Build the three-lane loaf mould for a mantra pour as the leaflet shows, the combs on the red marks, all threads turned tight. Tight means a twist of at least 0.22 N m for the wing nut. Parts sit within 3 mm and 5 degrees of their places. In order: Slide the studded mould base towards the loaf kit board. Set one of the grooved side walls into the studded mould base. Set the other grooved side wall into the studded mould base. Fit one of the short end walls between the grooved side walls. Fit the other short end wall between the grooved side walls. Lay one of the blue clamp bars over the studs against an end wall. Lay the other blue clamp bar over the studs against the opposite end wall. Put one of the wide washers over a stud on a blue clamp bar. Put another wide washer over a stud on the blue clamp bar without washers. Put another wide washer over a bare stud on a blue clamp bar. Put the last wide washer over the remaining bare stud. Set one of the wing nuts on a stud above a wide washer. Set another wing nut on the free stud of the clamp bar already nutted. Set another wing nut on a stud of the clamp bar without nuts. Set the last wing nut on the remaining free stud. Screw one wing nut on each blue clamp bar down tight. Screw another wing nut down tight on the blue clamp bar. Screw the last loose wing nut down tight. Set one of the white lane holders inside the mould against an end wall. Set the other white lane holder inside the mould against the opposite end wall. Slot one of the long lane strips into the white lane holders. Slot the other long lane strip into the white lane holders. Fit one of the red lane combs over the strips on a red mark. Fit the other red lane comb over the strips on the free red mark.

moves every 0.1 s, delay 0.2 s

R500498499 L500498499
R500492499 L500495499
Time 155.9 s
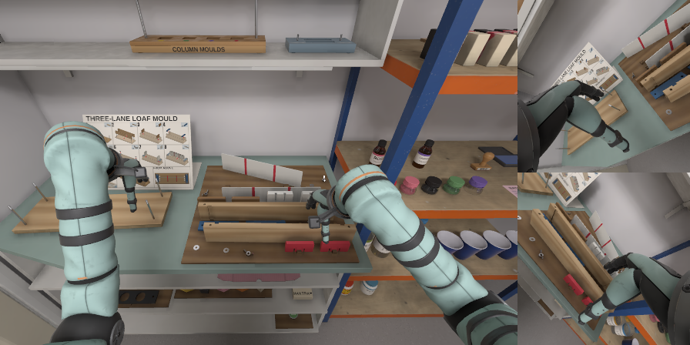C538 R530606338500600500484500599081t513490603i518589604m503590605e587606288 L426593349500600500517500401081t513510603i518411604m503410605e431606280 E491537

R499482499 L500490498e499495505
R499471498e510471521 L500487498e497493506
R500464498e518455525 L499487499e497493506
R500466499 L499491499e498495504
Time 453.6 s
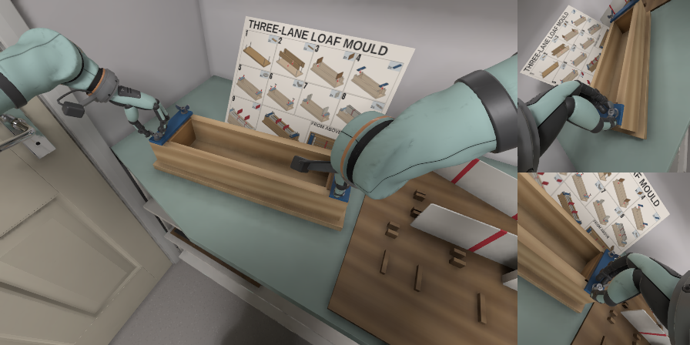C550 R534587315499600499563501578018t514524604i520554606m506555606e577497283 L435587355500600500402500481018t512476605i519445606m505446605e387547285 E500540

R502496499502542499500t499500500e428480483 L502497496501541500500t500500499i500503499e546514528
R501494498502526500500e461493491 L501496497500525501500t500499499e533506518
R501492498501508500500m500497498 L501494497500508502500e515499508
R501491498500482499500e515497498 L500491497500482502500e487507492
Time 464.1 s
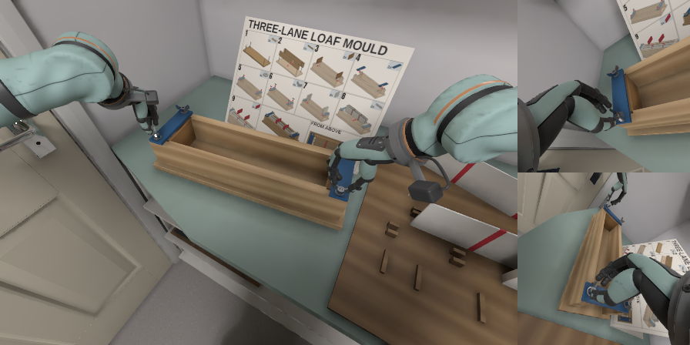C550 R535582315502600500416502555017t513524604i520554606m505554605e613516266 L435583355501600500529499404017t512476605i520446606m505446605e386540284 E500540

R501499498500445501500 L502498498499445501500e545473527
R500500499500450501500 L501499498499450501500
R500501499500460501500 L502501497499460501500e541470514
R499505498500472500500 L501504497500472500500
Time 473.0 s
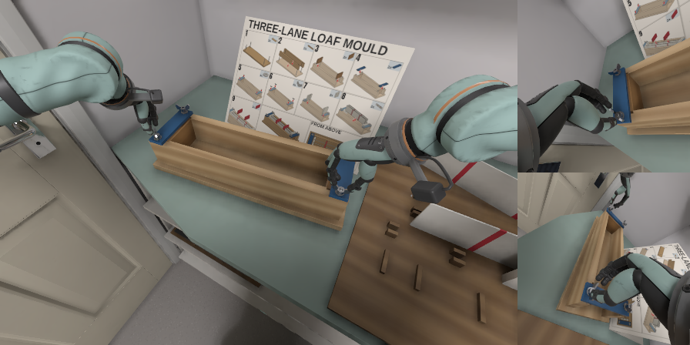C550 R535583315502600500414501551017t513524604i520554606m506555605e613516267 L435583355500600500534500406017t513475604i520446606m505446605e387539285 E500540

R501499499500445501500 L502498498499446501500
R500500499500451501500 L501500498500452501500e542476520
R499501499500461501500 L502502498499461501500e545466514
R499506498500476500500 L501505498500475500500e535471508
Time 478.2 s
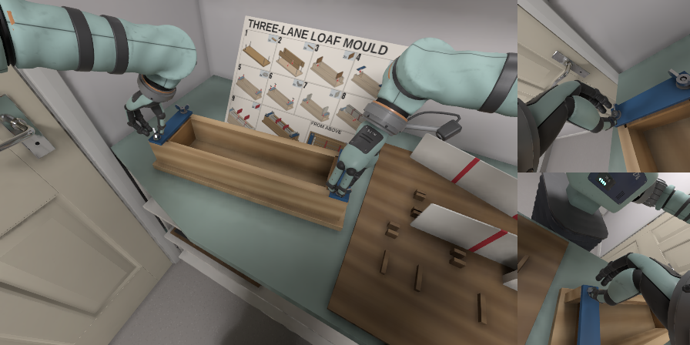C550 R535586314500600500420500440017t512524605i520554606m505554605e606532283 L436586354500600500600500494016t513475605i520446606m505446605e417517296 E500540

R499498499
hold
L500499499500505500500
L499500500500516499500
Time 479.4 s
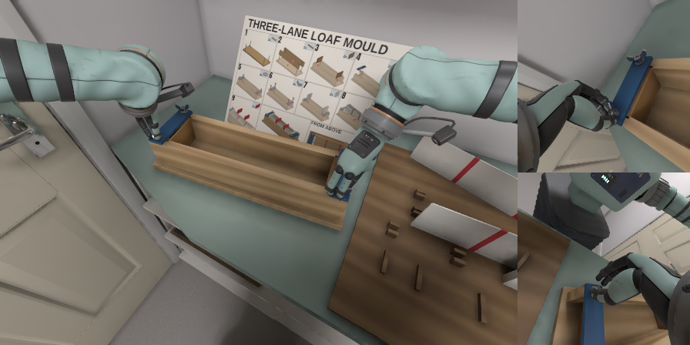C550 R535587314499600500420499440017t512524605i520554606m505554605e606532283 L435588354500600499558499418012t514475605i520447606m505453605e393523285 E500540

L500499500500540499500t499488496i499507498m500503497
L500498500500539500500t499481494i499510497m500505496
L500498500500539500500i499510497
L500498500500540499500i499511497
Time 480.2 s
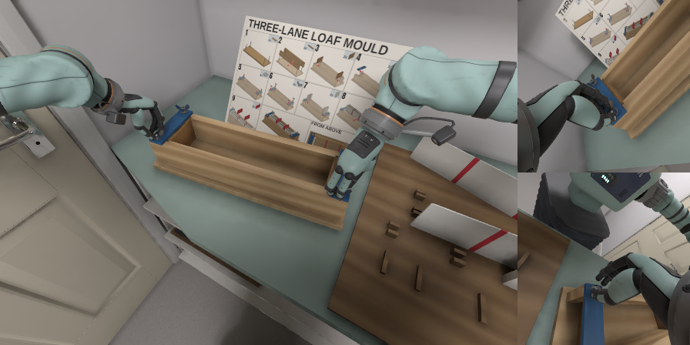C550 R535587314500600500420500440017t512524605i520554606m505554605e606532283 L435588355499600499445499416003t517470604i520447606m505461601e380534277 E500540

L502498499500538500500t497484494m499501500
L503498499501533500500
L503498498501524500500
L502498497500512500500
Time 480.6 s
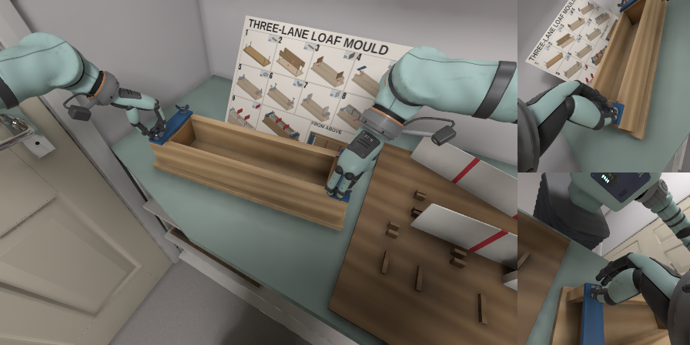C550 R535588314500600500420500440017t512524605i520554606m505554605e606532283 L435588355499600499411499454004t520470604i518446606m505461601e383540280 E500540

hold
hold
R502499497500512500500 L502498495500490501500t496485495e497494497
R502499496501526499500t500504500i500496500m500497500 L502497494499478501500t495489496i501510497m501497501e491487489
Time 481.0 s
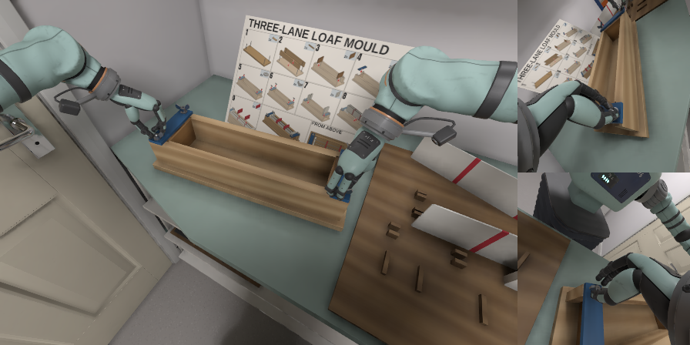C550 R535587314500600500420500440017t512524605i520554606m505554605e607532282 L435588356500600500404500473002t522469604i518447606m504462601e386542283 E500540

R501499495501535499500t500506500i500493500m500495500 L502497494499475501500t494499499i501503499m501490503
R501499497500539500500t501501500m500495500 L502497495500478500500t492508501i501498500m501483504
R500499498500541501500i500493499m500495500 L502496496501484500500t493509501i501497500m501485503
R499499498500542501500i500493499m500499499 L501493497500491500500t493508500
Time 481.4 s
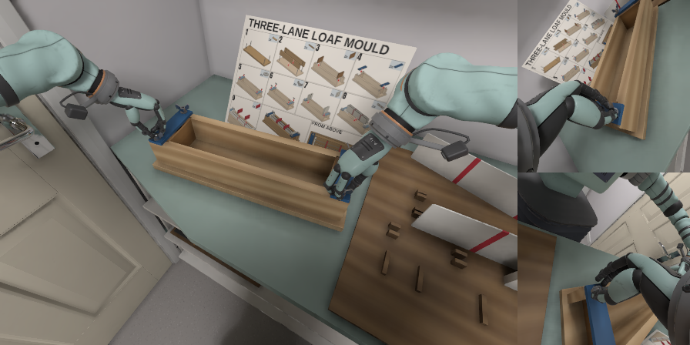C550 R536588313501600500405501470014t510525605i520551606m505552605e612530276 L435588355499600499414499449004t520469604i519447606m505459602e382538279 E500540

R499499499500542500500t503510498i500496499m500496498 L500491498500496500500t495506500i501498499m500496500
R499499499500542500500t504517495i499495497m499493496e501483490 L500490499t499502500
R499499499500542500500t505521493i498495497m499490495 L500488499t501500500
R499499499500542500500m499489495 L500487499
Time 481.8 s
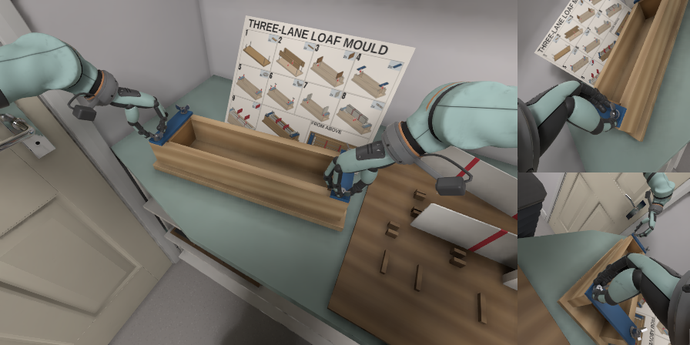C550 R535588314501600499408501540008t510527605i520543605m506552606e616523267 L435585355500600500423500436022t511479604i520443605m506444605e381535278 E500540

R499498500501543500500t504516495 L500491499t501499500i500501500
R499498501501543500500m499487495
R499498502501543500500i500498499
R500498502500543500500m499487494e470484527
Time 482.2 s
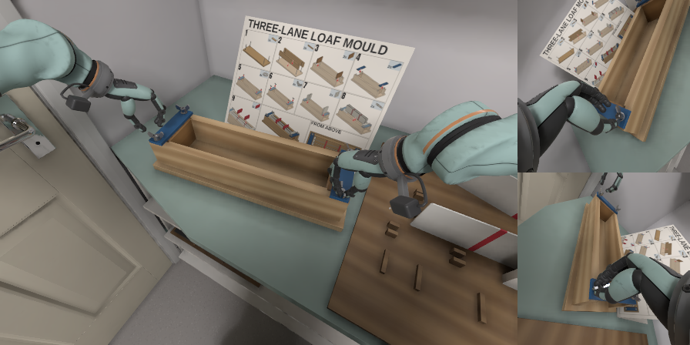C550 R535588314500600499450501587003t510531604i518540603m506553606e612520271 L435582355500600500423500436022t512478604i520443605m505444605e381534278 E500540

R500498501500543500500
R501498500500541500500t508514495m499488495
R501498500501531500500t507516494
R501498499501521499500
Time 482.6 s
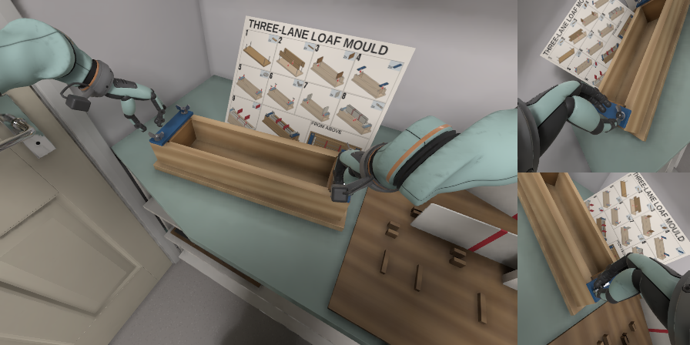C550 R534588315500600499511501599003t506530604i518538602m507553606e598513282 L435582355500600500423500436021t512478604i520444605m505444605e381534277 E500540

R502498499500516500500t509517494i500499500m497487495
R502498499499515500500
R502499499499515500500
R501499497500494500500
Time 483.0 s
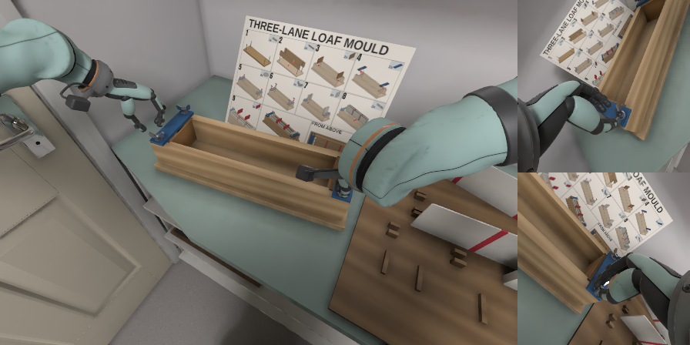C550 R535588315500600500541500591000t503533602i518538602m508554607e590508285 L435582355500600500423500436021t512478604i520444605m505444605e381534277 E500540

hold
R503499498
hold
hold
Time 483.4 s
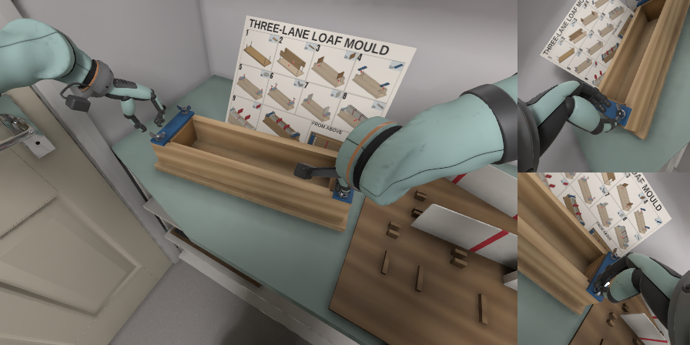C550 R534588315500600500539500592000t504537601i518537602m506553607e591509285 L435582354500600500423500436021t512478604i520444605m505444605e381534277 E500540

R501499498500489500500t510509498i500501501m498488495 L501493499
R501499498500478501500t509500501i501508503m499494497 L501487499
R502499498500476501500t508489503i502516503m499501498 L502486498
R501500498501478500500t507486503i501516502m500504499 L501489499
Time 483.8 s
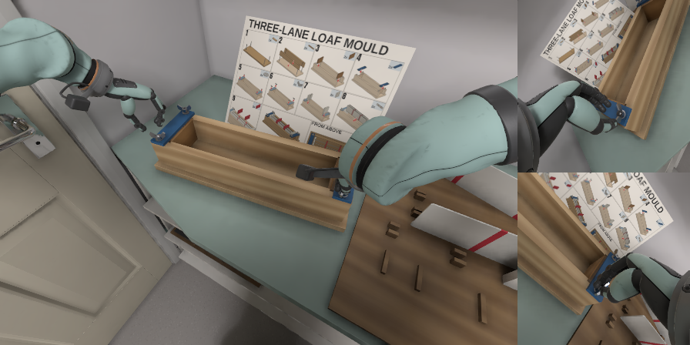C550 R535588315500600500532500595000t504537601i518537602m506553607e594511284 L435581355500600500423500436021t512478604i520444605m505444605e382533277 E500540

R500498499501484500500t508485503i501512501m500505499 L500493499
R499496498500490500500t508484502
R499493497t507484502m500501500
R499490497t507486502
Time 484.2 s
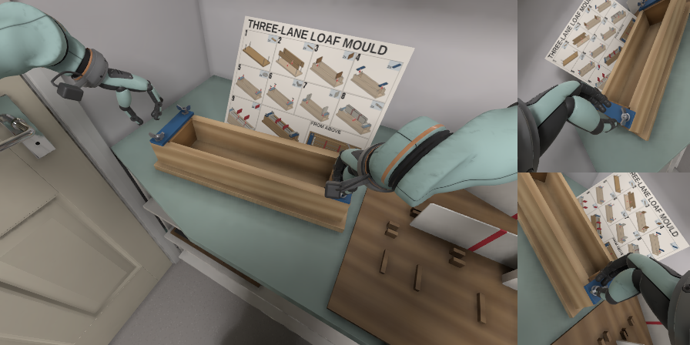C550 R535587315500600500499500600012t510530603i520554605m506556605e604516278 L435577355500600500423499436021t512478604i520444605m505444605e381532277 E500540

R499487498t505492501
R501486500t499501500
R507485502500501500500t497506500
R514483504500503500500
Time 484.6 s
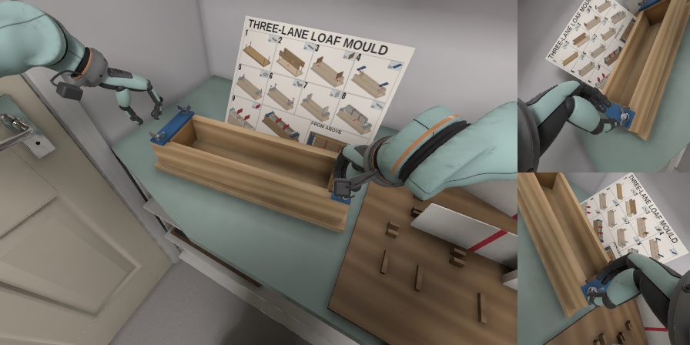C550 R535584314500600500497500600028t516516605i520556605m506556605e605515276 L435577355500600500423500436021t512478604i520444605m505444605e381532277 E500540

R522477507500505500500t498505500
R528470510500506500500
R533464512500508500500
R536462512500509500500
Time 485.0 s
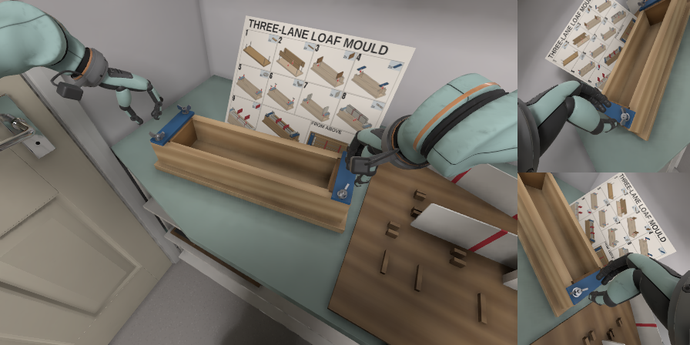C550 R542574317500600500503500600022t513522605i520556605m506556605e611512266 L435577355500600500423500436021t512478604i520444605m505444605e381532277 E500540

R533465511500508500500
R527471509500506500500
R520478507500504499500
R514485504500503499500
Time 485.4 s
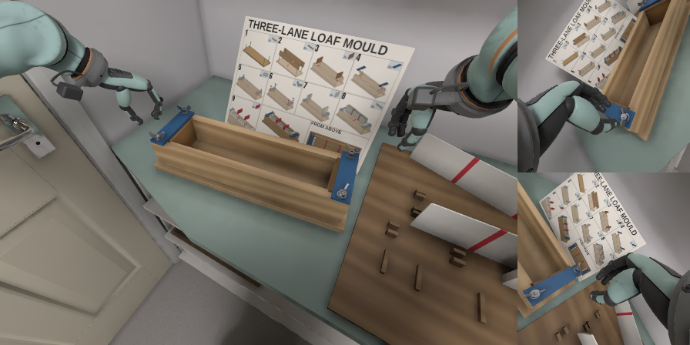C550 R555561323499600500513500599021t513522605i520556605m506556605e616512258 L435577355500600500423500436021t512478604i520444605m505444605e381532277 E500540

R506492501
hold
R500499499
R500499499
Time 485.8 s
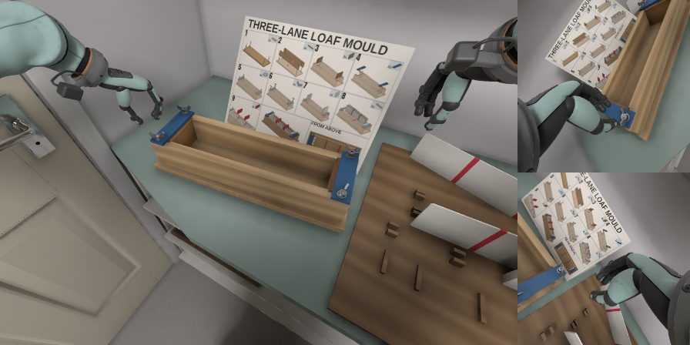C550 R561554325500600500518500598021t513522605i520556605m506556605e617512255 L435577355500600500423500436021t512478604i520444605m505444605e381532277 E500540

hold
B499501494
B497502484
B495504472
B493506462
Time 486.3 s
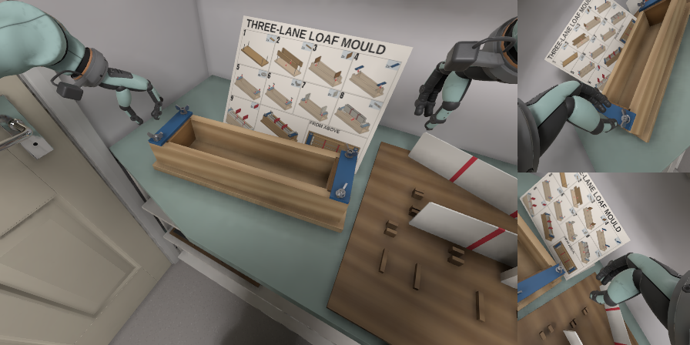C550 R561554325500600499518501598021t513522605i520556605m506556605e617512256 L435577355500600500423499436021t512478604i520444605m505444605e381532276 E500540

B492507452
B491508444
B489509437
B488510430
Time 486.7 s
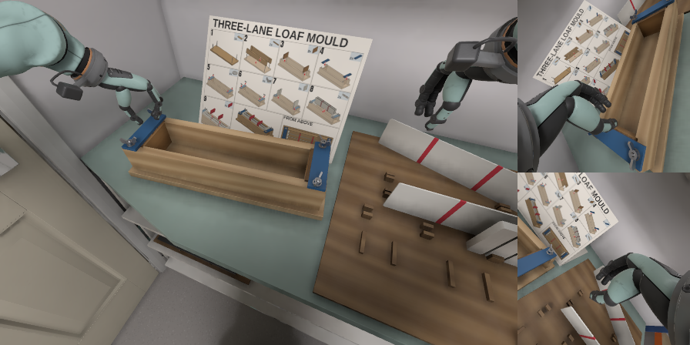C550 R561554325500600500518500598021t513522605i520556605m506556605e617512255 L435576355500600500423500436021t512478604i520444605m505444605e381532277 E500540

B488511426
B487511424
B487511424
B487511425
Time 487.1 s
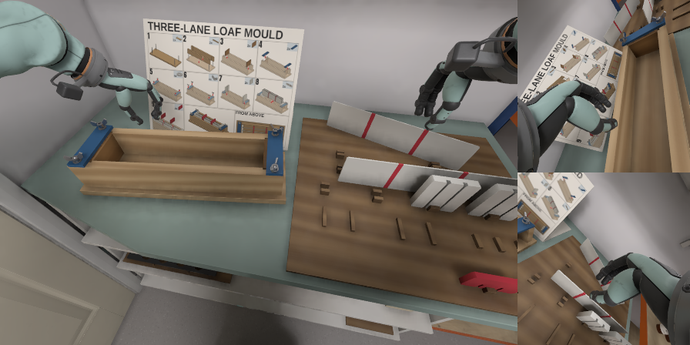C550 R561554325500600500518500598021t513522605i520556605m506556605e616512260 L435577355500600500423499436021t512478604i520444605m505444605e379532274 E500540

B488511427
B489510432
B489509439
B490508446
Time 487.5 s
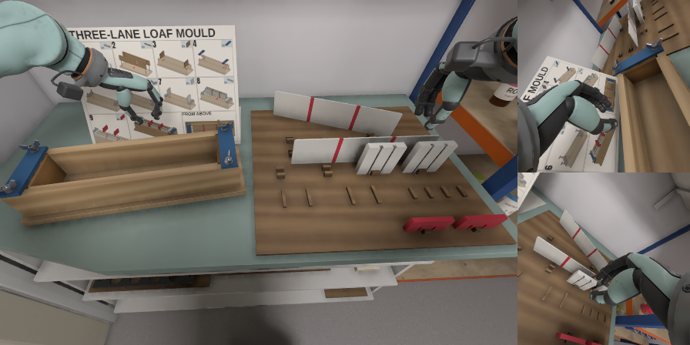C550 R561554325500600500518500598021t513522605i520556605m506556605e616512259 L435576355500600500423499436021t512478604i520444605m505444605e380532275 E500540

B492506455
B494505465
B496503476
B498502487
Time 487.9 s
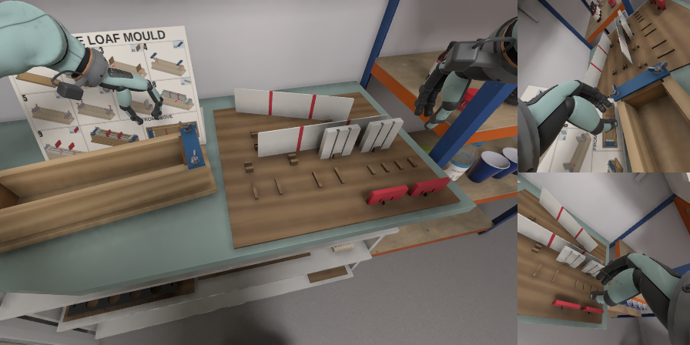C550 R561554325500600500518500598021t513522605i520556605m506556605e617512256 L435576355500600500423499436021t512478604i520444605m505444605e381532278 E500540

hold
hold
hold
hold
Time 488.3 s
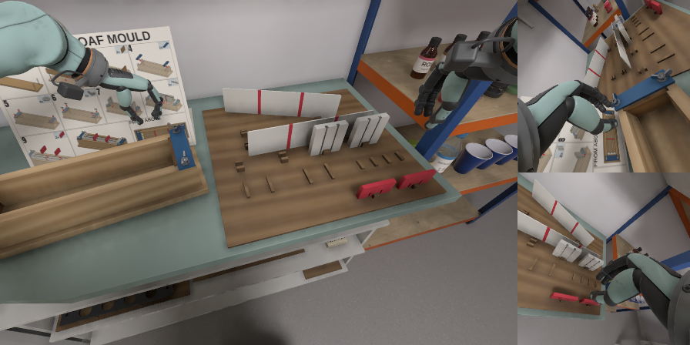C550 R561554325500600500518500598021t513522605i520556605m506556605e617512255 L435577355500600500423499436021t512478604i520444605m505444605e381532277 E500540

L490498494500496500500t500498500i500501500m500502500
L478499490500492500500t500497500i500500501m500501500
L466499485500487500500t501492498i499502500m500504499
L456499482500483500500t500499500i500499500m500501500
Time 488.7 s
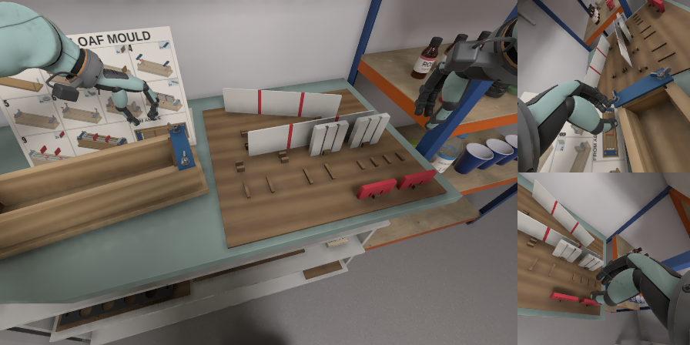C550 R561554325500600500518500598021t513522605i520556605m506556605e617512255 L430577353500600500427500431019t513476604i520444605m505445605e378531273 E500540

L449499479500481500500t501494499i500503499m500503499
L445499477500479500500t500503501i500501500m500499501
L444500476500479500500t500498500i500502500m500501500
L444499476500479500500t499504501i500500501m500499501
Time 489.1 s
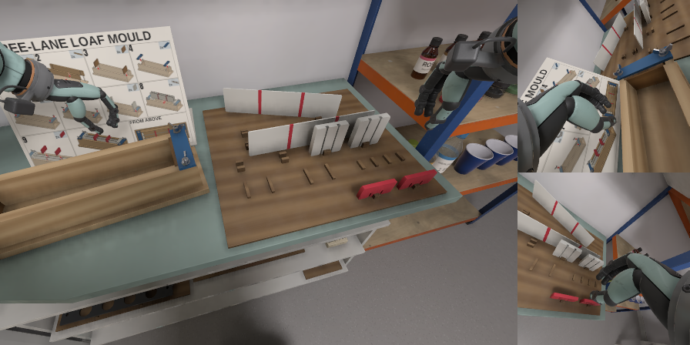C550 R561554325500600500518500598021t513522605i520556605m506556605e617512255 L412577345500600500446500416013t513472604i520446605m505447605e372529261 E500540

L444499477499478501500m500499500
L444499477499478501500
L444499477500478500500t500501500
L444499477500479500500
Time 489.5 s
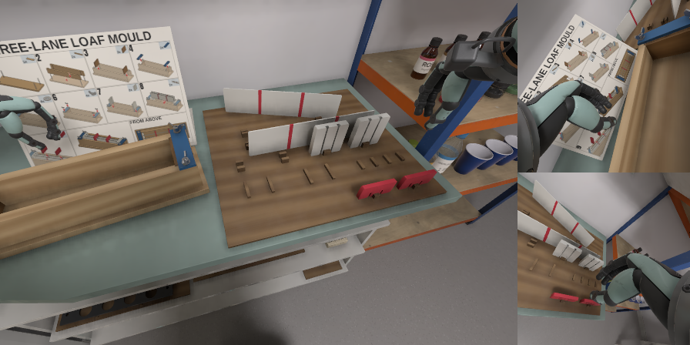C550 R561554325500600500518500598021t513522605i520556605m506556605e617512256 L384577334500600500481500402017t513475605i520446606m505446605e366526240 E500540

L444499476500479501500
L445499477500479501500
L451499479500481501500
L459500483500484501500
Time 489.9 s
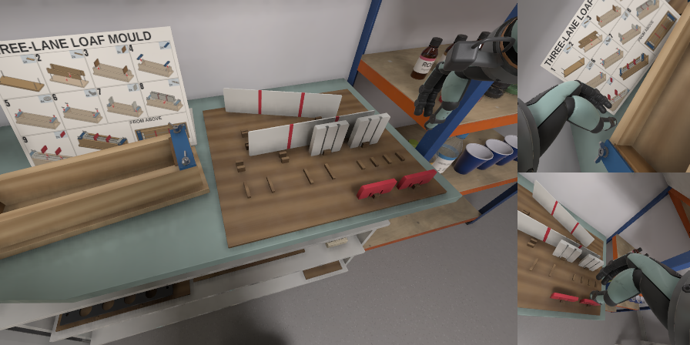C550 R561554325500600500518500598021t513522605i520556605m506556605e617512256 L362578325500600500510500400017t513475604i520446606m505446605e366524230 E500540

L473504489500489500500e499503496
L487508494500494500500
L496506497
L499501498
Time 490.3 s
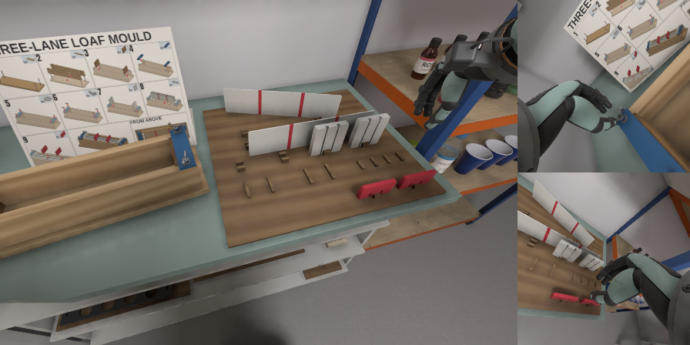C550 R561554325500600500518500598021t513522605i520556605m506556605e617512256 L346580319501600500531500405017t513475604i520446606m505446605e366524225 E500540

hold
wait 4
L502498499
L503498500
hold
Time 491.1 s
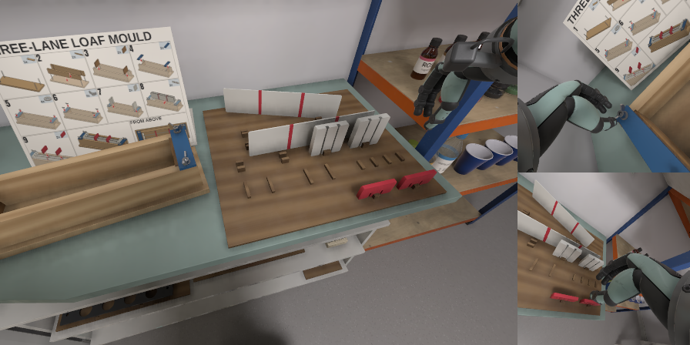C550 R561554325500600500518500598021t513522605i520556605m506556605e617512256 L345581319500600500531500405017t513475604i520446606m505446605e366524225 E500540

L501498499
hold
hold
L502505500
L503511502
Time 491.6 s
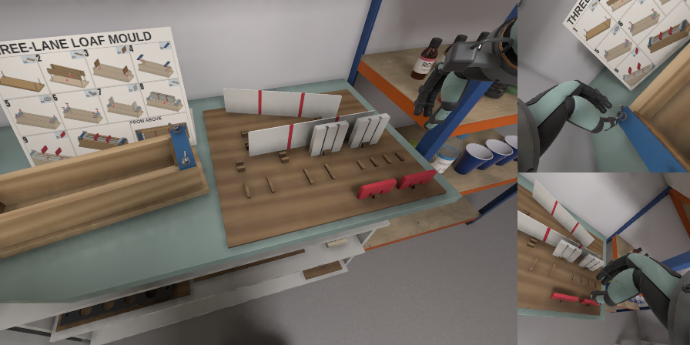C550 R561554325500600500518500598021t513522605i520556605m506556605e617512256 L346581319500600500531500405017t513475604i520446606m505446605e366524225 E500540

L502512501
L501509500
L501504499
hold
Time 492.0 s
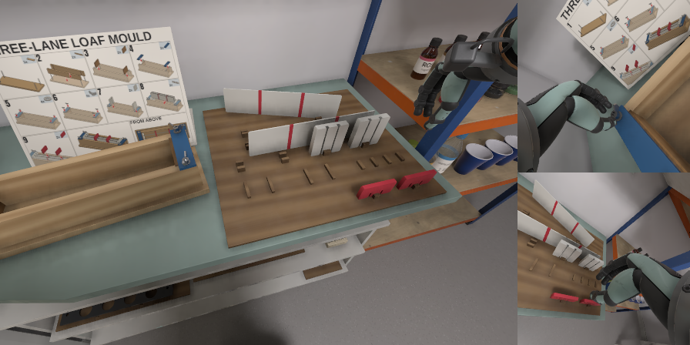C550 R561554325500600500518500598021t513522605i520556605m506556605e617512256 L346586320500600500531500405017t513475604i520446606m505446605e366525227 E500540

hold
hold
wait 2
Le501496504
hold
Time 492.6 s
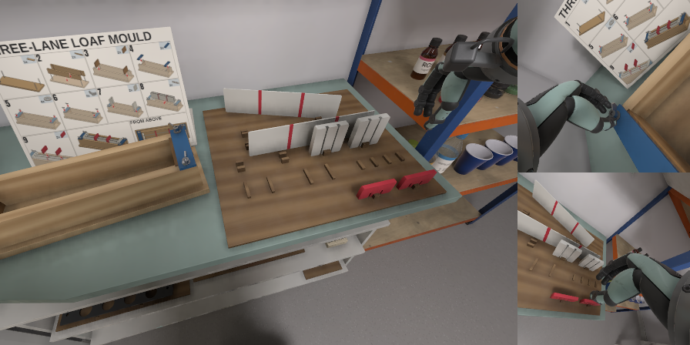C550 R561554325500600500518500598021t513522605i520556605m506556605e617512256 L346587320500600500531500405017t513475604i520446606m505446605e366525227 E500540

Le502495505
Le503493505
hold
Le503494505
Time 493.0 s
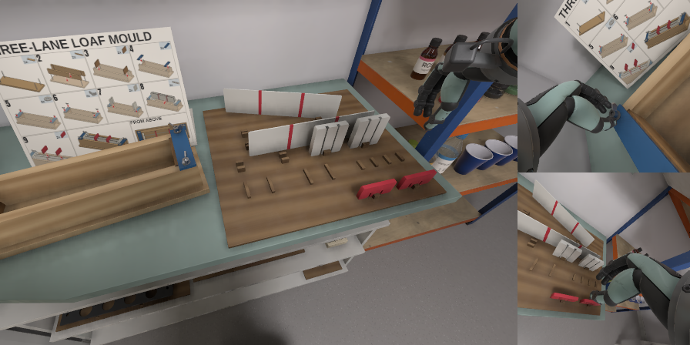C550 R561554325500600500518500598021t513522605i520556605m506556605e617512256 L346587320500600500531500405017t513475604i520446606m505446605e366523228 E500540

Le504492506
Le504492506
Le505491507
Le506490508
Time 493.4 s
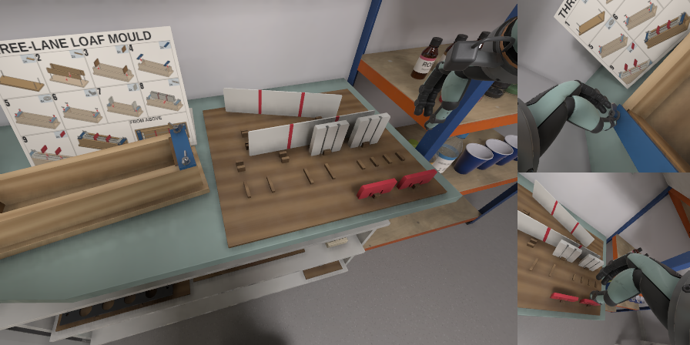C550 R561554325500600500518500598021t513522605i520556605m506556605e617512256 L346587320500600500531500405017t513475604i520446606m505446605e369518230 E500540

Le507489509
Le508488510
Le510487511
Le511487512
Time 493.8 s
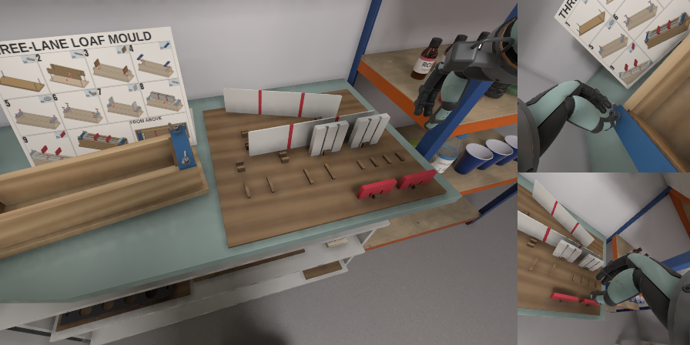C550 R561554325500600500518500598021t513522605i520556605m506556605e617512256 L346587320500600500531500405017t513475604i520446606m505446605e372513233 E500540

Le511488513
Le511489512
Le510491512
L500497499500510501500
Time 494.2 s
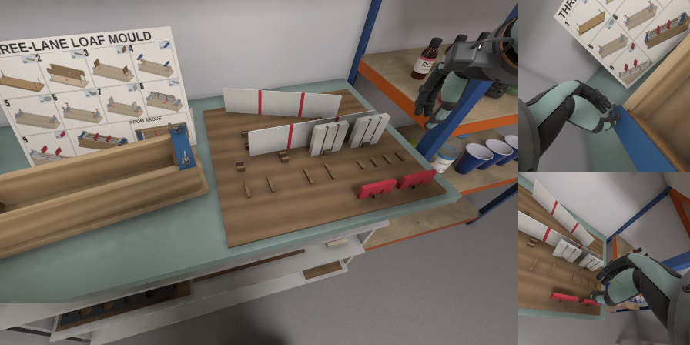C550 R561554325500600500518500598021t513522605i520556605m506556605e617512256 L346587320500600500531500405017t513475604i520446606m505446605e376508237 E500540

L500497499499529501500
L500499499499542500500
L500500500500549500500
L501500501500552500500
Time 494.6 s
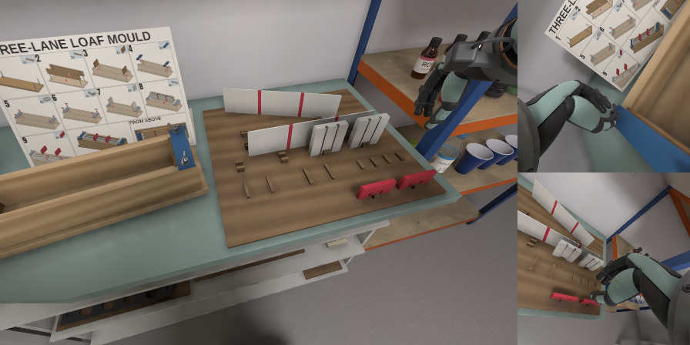C550 R561554325500600500518500598021t513522605i520556605m506556605e617512256 L346586320499600499494499400017t513475604i520446606m505446605e369518234 E500540

L503499501500553500500e486572528
L502500500500550500500t498499500
L501501499499542500500
L502499499499532501500
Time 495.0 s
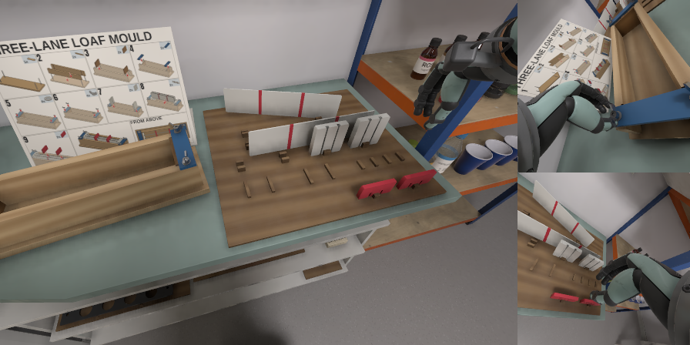C550 R561554325500600500518500598021t513522605i520556605m506556605e617512256 L347586321500600501431501427019t514477605i520446606m505446605e363539240 E500540

L502495499499516501500e510510524
L501493498499497501500t497498499e500505501
L499492497499471501500t497497499e489495466
L498490496500454500500
